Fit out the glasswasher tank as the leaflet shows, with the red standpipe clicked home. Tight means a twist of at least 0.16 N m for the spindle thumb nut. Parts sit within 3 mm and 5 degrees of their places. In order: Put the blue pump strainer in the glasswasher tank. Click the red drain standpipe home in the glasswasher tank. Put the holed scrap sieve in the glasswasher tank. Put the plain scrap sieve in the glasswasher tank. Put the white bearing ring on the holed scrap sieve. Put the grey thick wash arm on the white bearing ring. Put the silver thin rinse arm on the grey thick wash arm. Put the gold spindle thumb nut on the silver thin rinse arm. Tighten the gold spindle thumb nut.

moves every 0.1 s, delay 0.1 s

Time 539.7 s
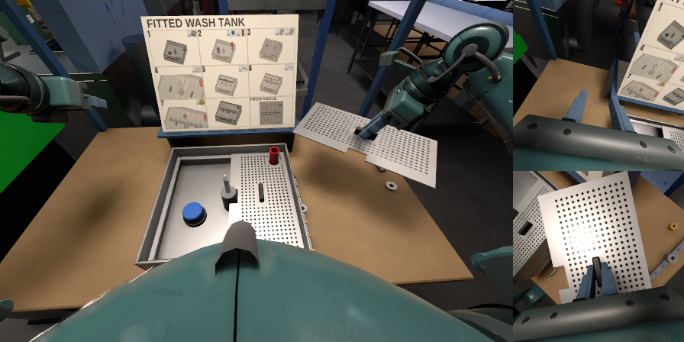C550 R562577342468593519550499586011e620560277 L407560348494563577600500507040e372565255 E496550

R460496475500481502500
R462497478500481501500
R463498480500481501500
R464498483500481501500e486501518
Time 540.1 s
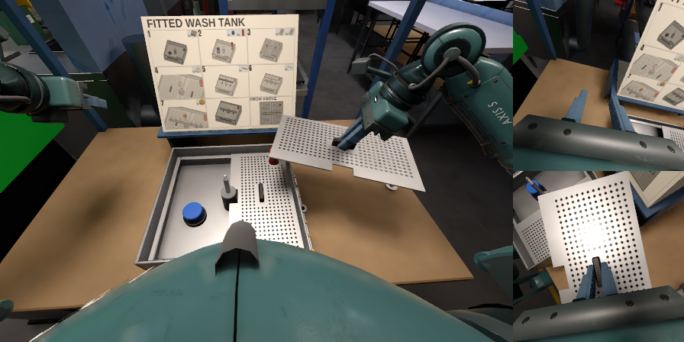C550 R545576331463592509523500597011e615563282 L407560348494563577600500507040e372565255 E496550

R465498486500481501500e487498518
R466498489500482501500
R467499491500482501500e480499521
R469499493500481501500e481495520
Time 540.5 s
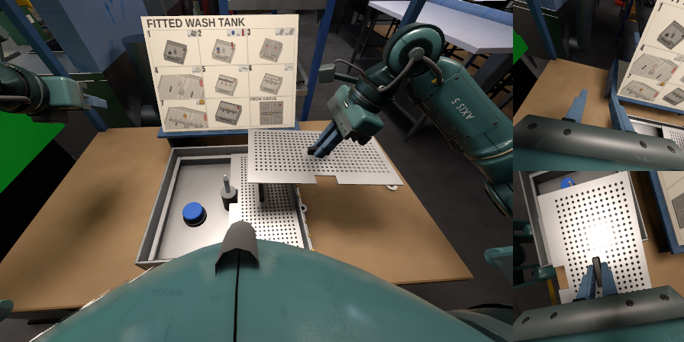C550 R532576326461592499497500600011e608564291 L407560348494563577600501507040e372565255 E496550

R470499495500481501500e479495520
R469500495500481501500e479492520
R469500495500482501500e477492519
R470499495500482501500e474496518
